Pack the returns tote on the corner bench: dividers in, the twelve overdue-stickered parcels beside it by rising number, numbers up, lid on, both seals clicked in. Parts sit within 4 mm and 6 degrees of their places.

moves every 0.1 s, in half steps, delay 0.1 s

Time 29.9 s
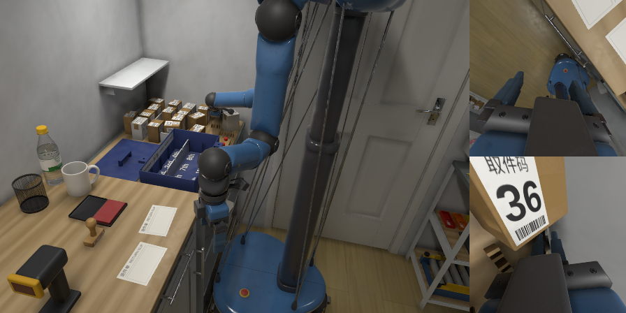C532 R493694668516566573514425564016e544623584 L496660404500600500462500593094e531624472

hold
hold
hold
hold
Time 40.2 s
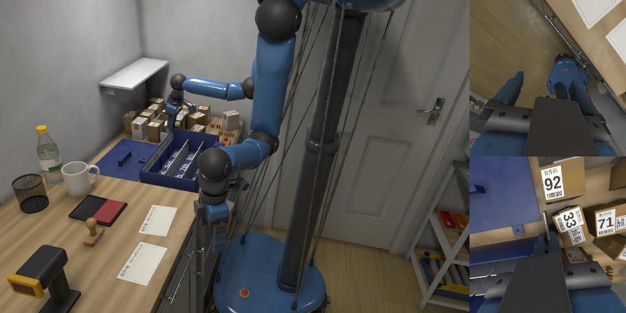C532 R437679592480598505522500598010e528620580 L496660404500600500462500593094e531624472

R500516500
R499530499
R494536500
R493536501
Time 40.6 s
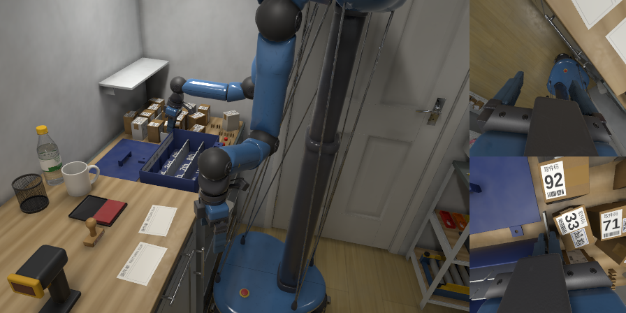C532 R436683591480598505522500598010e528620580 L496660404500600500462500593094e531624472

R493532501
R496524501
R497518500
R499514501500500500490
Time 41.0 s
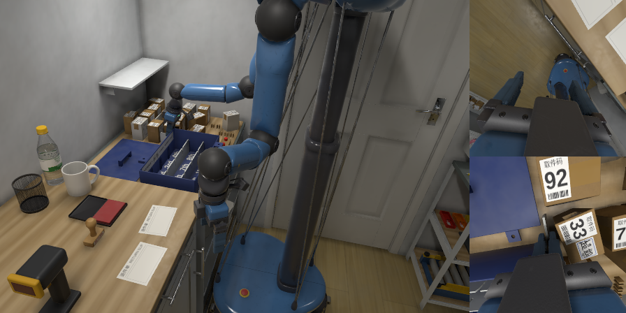C532 R435690592480598505522500598010e525619580 L496660404500600500462500593094e531624472

R499508501
R499504501
hold
hold
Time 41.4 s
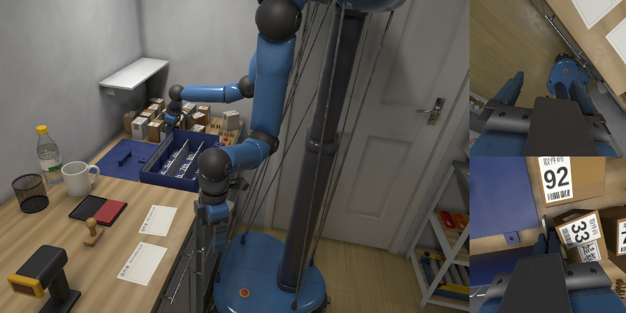C532 R435692592480598505522500598004e524619580 L496660404500600500462500593094e531624472

hold
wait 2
R500482500
R500462500
R501452499
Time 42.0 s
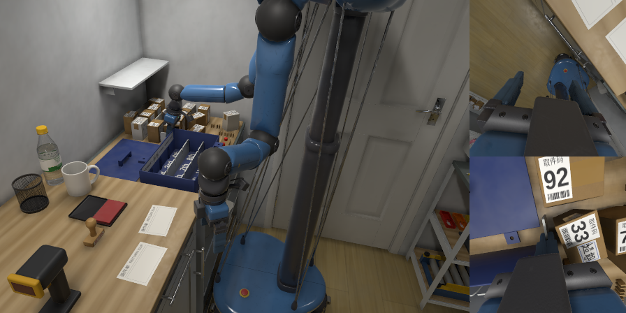C532 R434690592480598505522500598003e525619580 L496660404500600500462500593094e531624472

R501448499
R501444499501498499500
R503438497503496497500
R505426493507492496500
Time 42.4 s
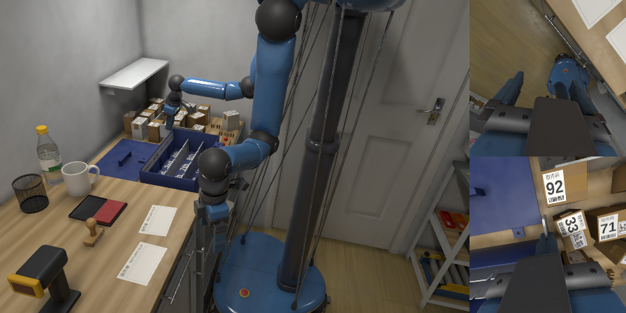C532 R435677592480598505521499598003e526619580 L496660404500600500462500593094e531624472

R506420486509490495500
R506434476507494496500
R504456465503498497500
R502470445499502499500
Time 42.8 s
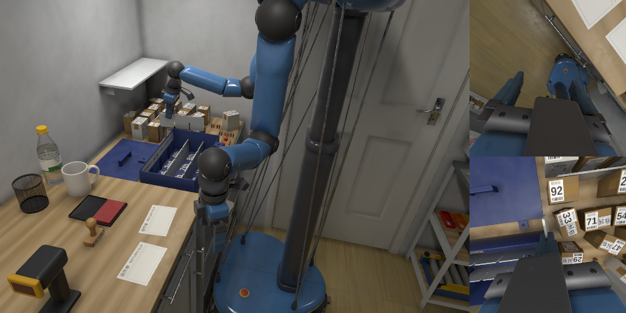C532 R436663589482598509516494599003e525619579 L496660404500600500462500593094e531624472

R502478424496504501500
R502488400493506504500
R503498385493506504500
R504500381494504502500
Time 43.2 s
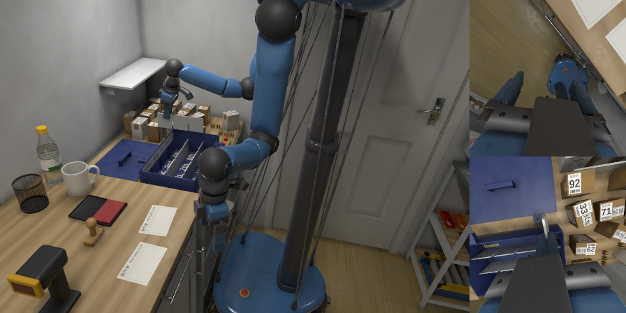C532 R436658569481598507519497598003e525619573 L496660404500600500462500593094e531624472

R506498380494504502500
R506496380
R506494383
R507496387
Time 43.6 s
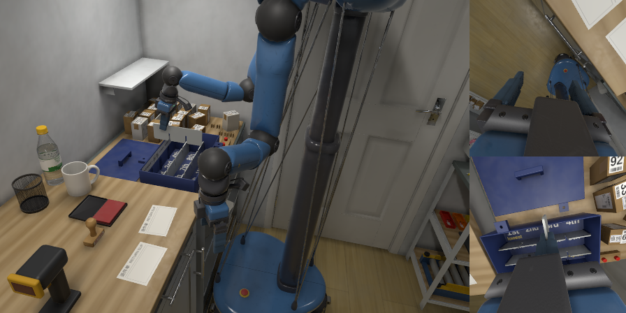C532 R437658546480598505521500598003e524618567 L496660404500600500462500593094e531624472

R505498394
R504506414
R504514438
R504518462
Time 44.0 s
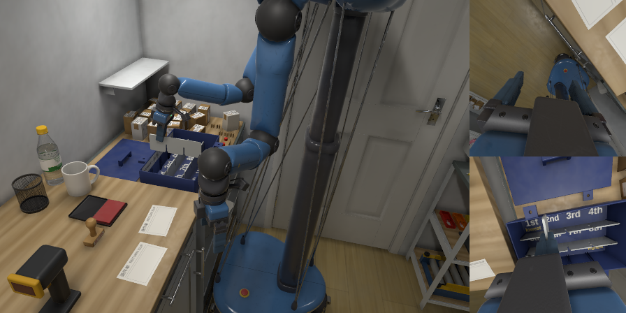C532 R439659522480598505522500598003e519614557 L496660404500600500462500593094e531624472

R503516482 L501498501
R501508492
R500502497
hold
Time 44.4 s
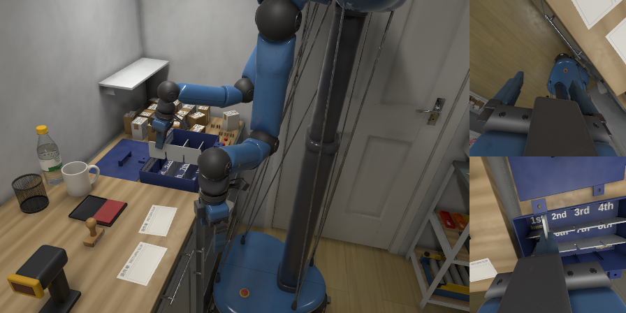C532 R439661517480598504521500598003e519614556 L496660404500600500462500593094e531624472

hold
hold
R499500501499500493500
R499502501498500489500
R499510501498500491500
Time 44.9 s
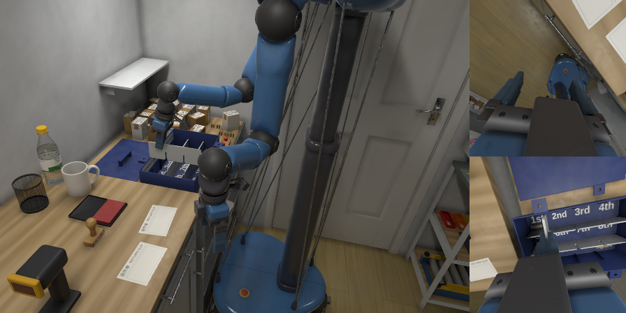C532 R439661518482598504521500598003e518614556 L496660404500600500462500593094e531624472

R500518503
R497514503
R494508500
R497512500
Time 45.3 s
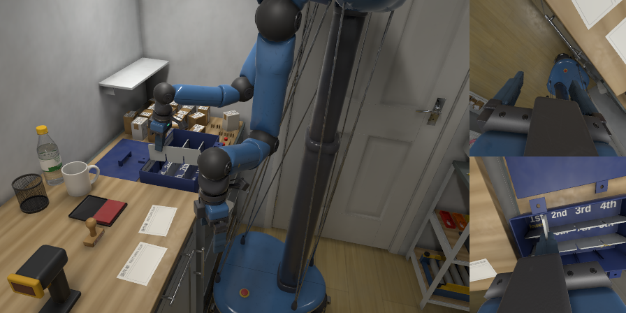C532 R438664518486599503521500598003e516613555 L496660404500600500462500593094e531624472

R499520501501500504500
R500526500501500507500
R501528499501500510500
R503530500501500507500
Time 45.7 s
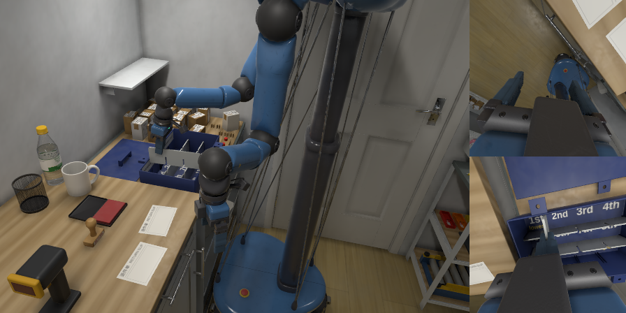C532 R439668518483599504521500598003e517613556 L496660404500600500462500593094e531624472

R503528500501500504500
R500526500
R500524500
R500524500
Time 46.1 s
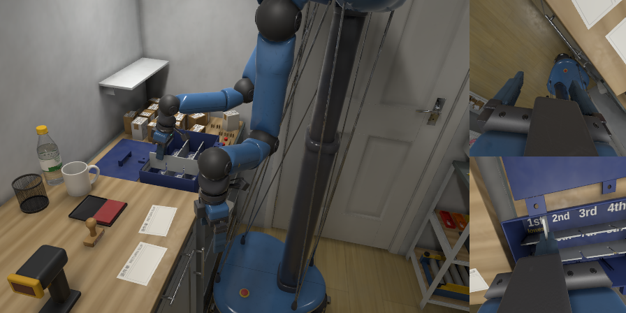C532 R439675518480598504521500598003e519614556 L496660404500600500462500593094e531624472

R500522500
R500512500
R500504500
hold
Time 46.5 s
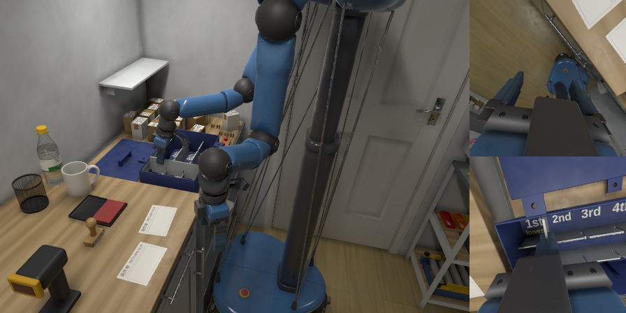C532 R439679518480598504521500598003e519614556 L496660404500600500462500593094e531624472

hold
R500516500
R500534500
R500542500
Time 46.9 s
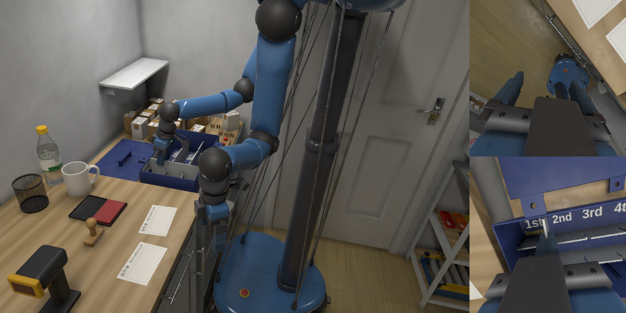C532 R439683518480598505521500598003e519614556 L496660404500600500462500593094e531624472

R500542500
R501534501
R501522501
R500514500
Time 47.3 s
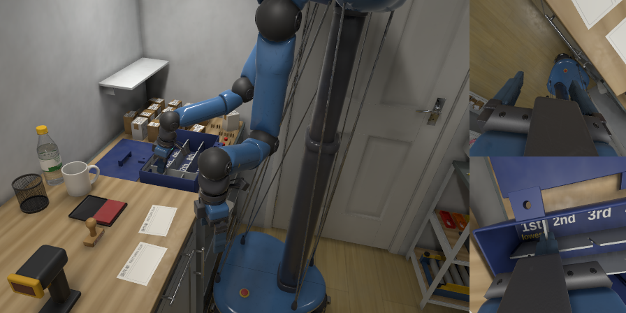C532 R439690518480598504521500598003e517613555 L496660404500600500462500593094e531624472

R500510500500500500510
R501506499500500500509
hold
hold
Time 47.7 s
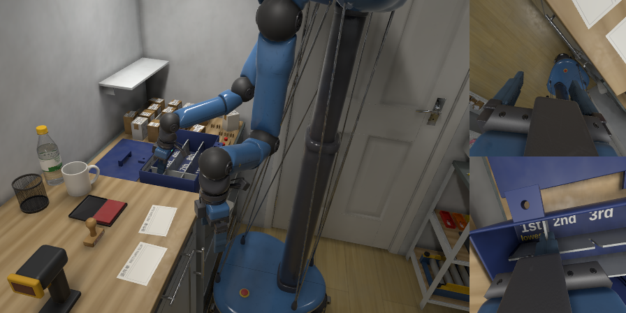C532 R439691518480598504521500598011e517613555 L496660404500600500462500593094e531624472

hold
hold
R501498501
hold
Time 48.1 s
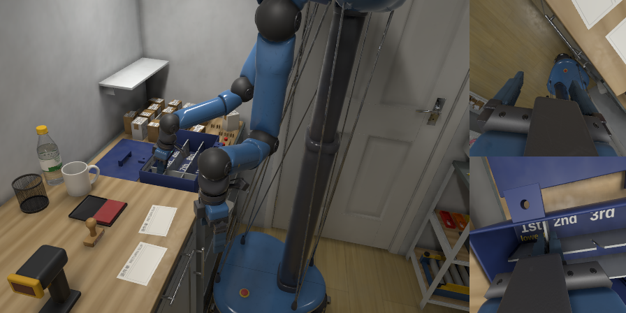C532 R439692517480598504521500598012e517613555 L496660404500600500462500593094e531624472

hold
hold
hold
hold
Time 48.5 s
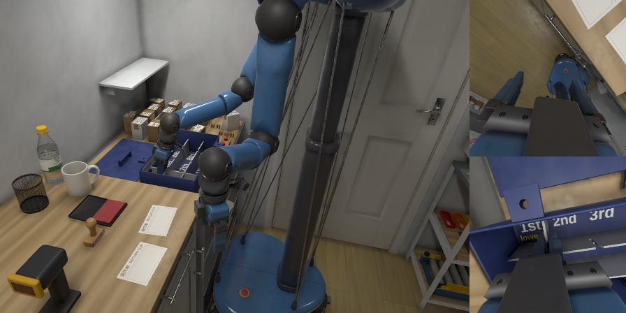C532 R439692518480598504521500598012e517613555 L496660404500600500462500593094e531624472

R500478500
R500458500
R500450506500502500500
R499450514500506500500
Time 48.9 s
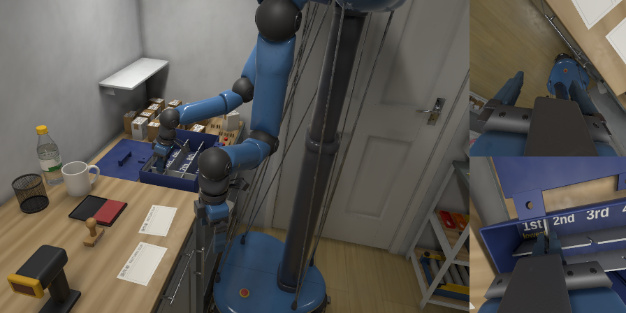C532 R439686518480598504521500598012e518613555 L496660404500600500462500593094e531624472

R492446539500516500500
R486446566500526500500
R479458594499538501500
R473472612499546501500
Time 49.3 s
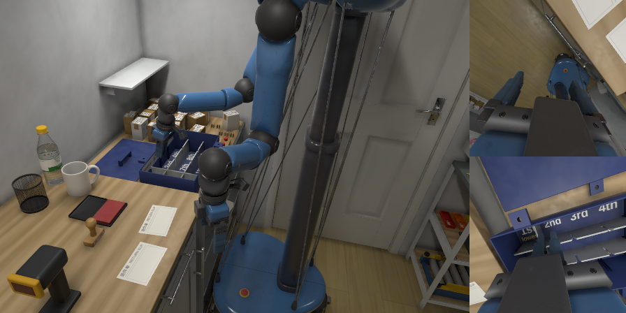C532 R437674528480598507536501593012e520615559 L496660404500600500462500593094e531624472

R473484620499548501500
R473492623499550501500
R471496624500550503500
R470498623501550504500
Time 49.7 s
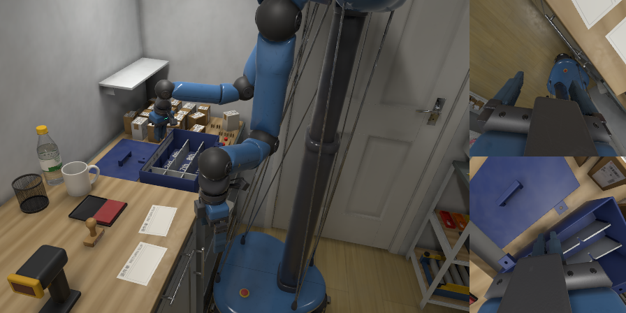C532 R430671558483598513571503571012e518616569 L496660404500600500462500593094e531624472

R471500624501552504500
R471500624500552506500
R471500624501550507500
R473500626502550509500
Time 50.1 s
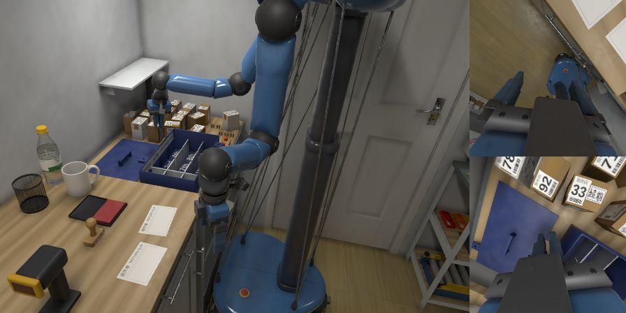C532 R424671582485597518590506542012e514614574 L496660404500600500462500593094e531624472

R474500625502552509500
R473504623502552509500
R473510620502550511500
R475516613502546511500
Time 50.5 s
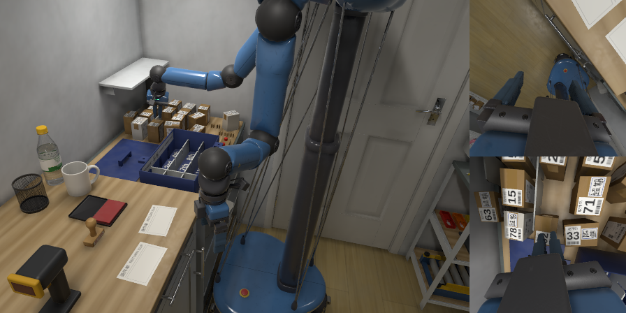C532 R418672610488596524599512504012e506610583 L496660404500600500462500593094e531624472

R479522588502536509500
R483524563502524506500
R488524538501512501500
R492518521501506501500
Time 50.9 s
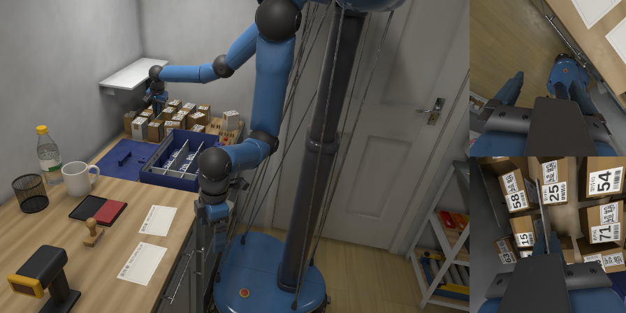C532 R414677628489595528597517480012e497602591 L496660404500600500462500593094e531624472

R497510508
hold
hold
hold
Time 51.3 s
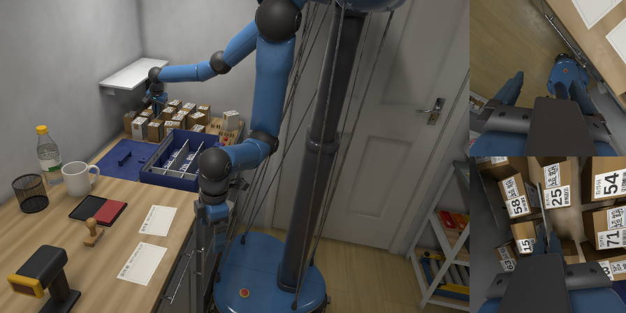C532 R413679630489595529596518479012e493599593 L496660404500600500462500593094e531624472

R501498499 L500504500
Re506518498 L500514500e500512500
R499498499e509532498 L500522500e500524500
Re509542498 L500528500e500532500
